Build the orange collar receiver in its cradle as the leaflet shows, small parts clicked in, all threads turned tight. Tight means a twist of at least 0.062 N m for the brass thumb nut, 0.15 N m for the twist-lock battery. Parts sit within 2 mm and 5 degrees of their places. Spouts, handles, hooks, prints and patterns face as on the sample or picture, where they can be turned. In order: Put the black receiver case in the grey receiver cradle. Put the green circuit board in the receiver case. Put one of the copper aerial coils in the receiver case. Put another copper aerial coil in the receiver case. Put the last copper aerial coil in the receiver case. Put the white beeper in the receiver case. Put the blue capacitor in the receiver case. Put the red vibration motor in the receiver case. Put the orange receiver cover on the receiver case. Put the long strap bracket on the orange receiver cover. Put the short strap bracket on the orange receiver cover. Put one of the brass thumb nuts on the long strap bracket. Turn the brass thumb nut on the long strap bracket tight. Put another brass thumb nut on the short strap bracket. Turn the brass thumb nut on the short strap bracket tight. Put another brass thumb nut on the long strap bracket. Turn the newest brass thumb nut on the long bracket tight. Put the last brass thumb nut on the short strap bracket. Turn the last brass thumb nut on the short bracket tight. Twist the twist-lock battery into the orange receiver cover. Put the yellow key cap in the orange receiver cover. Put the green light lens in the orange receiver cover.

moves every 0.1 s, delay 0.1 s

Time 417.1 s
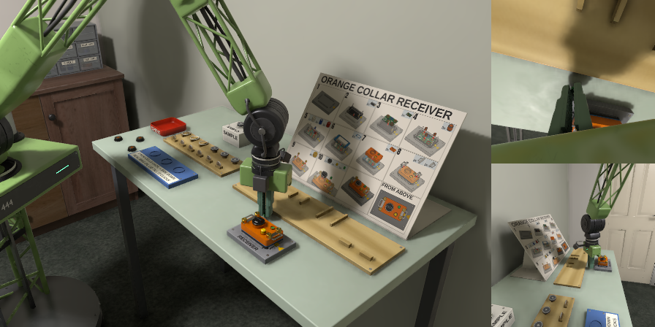C528 R509652461500600500593500463006e443494477

R501463491500488500500
R503469483500478500500
R503482477500470500500
R504492473500466500500
R503497474500465500500
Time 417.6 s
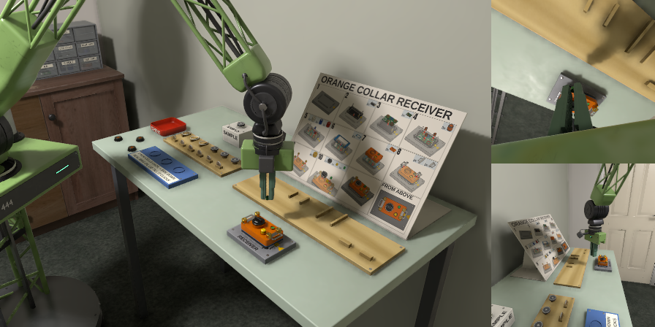C528 R510637455500600500600500494006e435487474

R504501473500464500500
R504504474500465500500
R503507478500471500500
R503512484499478500500
R502513491499488500500
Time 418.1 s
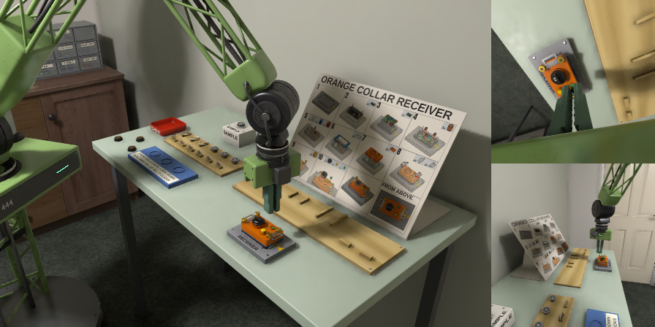C528 R511637441500600501585499553006e436490466

R500511497500496500500
R499507500
R500504500
hold
hold
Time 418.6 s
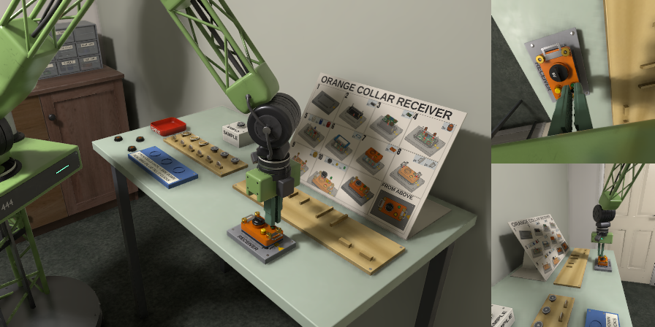C528 R512642439500600500578500563006e438493464

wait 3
R500504501
R499508501
R500510500
R500508500
R500505500
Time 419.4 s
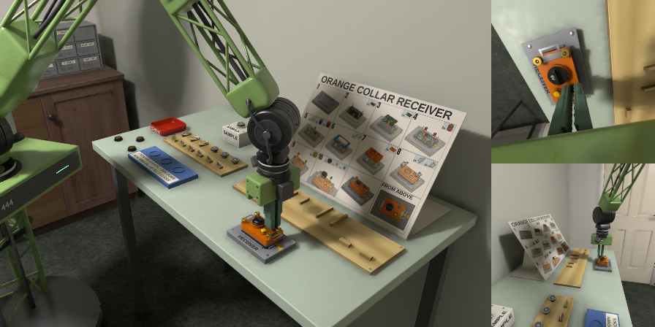C528 R512645439500600500578500562006e440495464

R500505500
hold
hold
R500501500
R500498500
R500497500
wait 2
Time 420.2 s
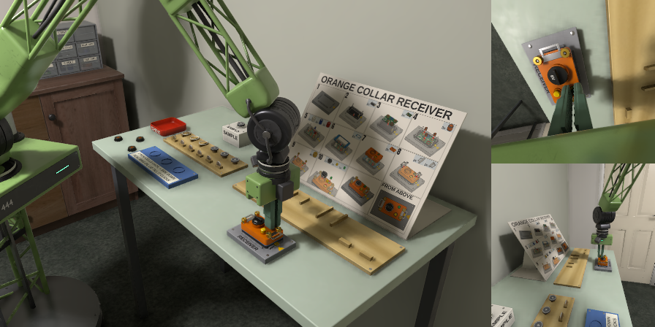C528 R512645439500600500578500562006e439494464

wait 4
R500501500
R500502500500500500510
R500501500500500500506
hold
R500499500
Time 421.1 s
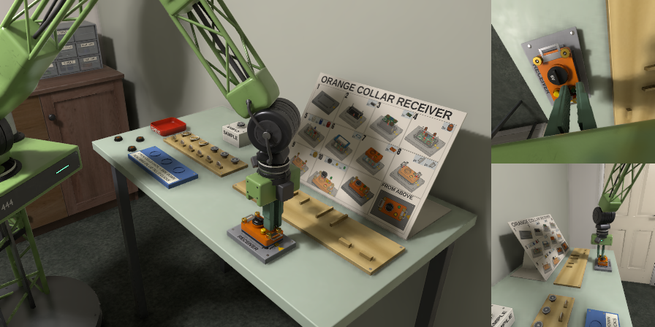C528 R512645439500600500578500562012e440495464

hold
hold
R500492500
R500481500
R500466500
R500455500
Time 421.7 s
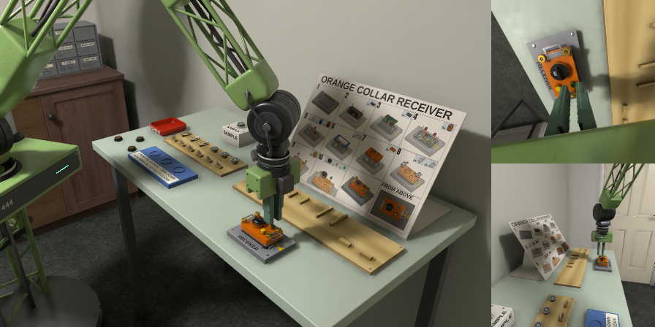C528 R512639439500600500578500562012e438492464

R496449502
R493452504500500500540
R487468507500500500540
R481486509500500500540
R484498508500500500540
